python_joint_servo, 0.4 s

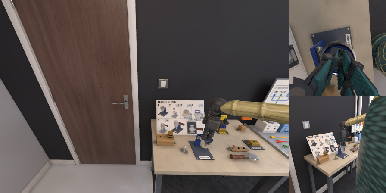R joints 121 49 54 107 106 73 -26, 726 -262 963, 1 0 -100, -97 26 -1, 12. Torso joints 601. Base. Camera 140 21 1483, 88 21 -42, 23 -97 0
arm.servo_j([2.109, 0.847, 0.946, 1.862, 1.852, 1.281, -0.445])
arm.gripper.move(0.012)
torso.move(0.601)
base.move(0.000, 0.000, 0.000)

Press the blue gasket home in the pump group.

arm.servo_j([2.097, 0.846, 0.940, 1.862, 1.842, 1.268, -0.443])
